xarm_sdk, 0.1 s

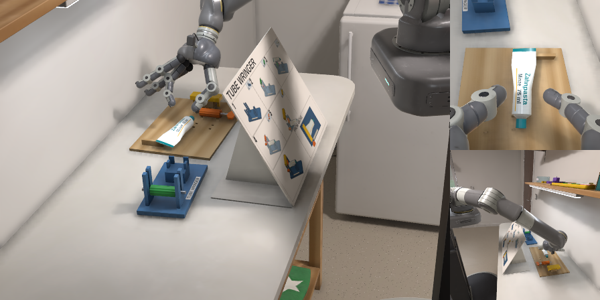R 571 -385 90, 37 59 -72, 88 -47 7, 47, tips 0 -36 176, 30 125 157, 0 34 178, -30 125 157. Base. Camera 524 1407 911, -3 -88 -48, -100 6 -5
arm.set_servo_cartesian([571.1, -385.2, 90.1, 174.4, -43.7, 65.8])
arm.set_gripper_position(262)
arm.move_thumb(0.0, -36.1, 175.7)
arm.move_index(30.3, 125.1, 156.7)
arm.move_middle(0.0, 34.2, 177.8)
arm.move_ring(-30.3, 124.5, 157.0)
base.move(0.0, 0.0, 0.0)

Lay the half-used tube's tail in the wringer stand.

arm.set_servo_cartesian([574.9, -379.4, 69.9, 174.4, -43.7, 65.7])
arm.set_gripper_position(230)
arm.move_thumb(0.0, -34.1, 175.7)
arm.move_index(30.3, 124.1, 156.7)
arm.move_middle(0.0, 32.2, 177.8)
arm.move_ring(-30.3, 125.5, 156.9)
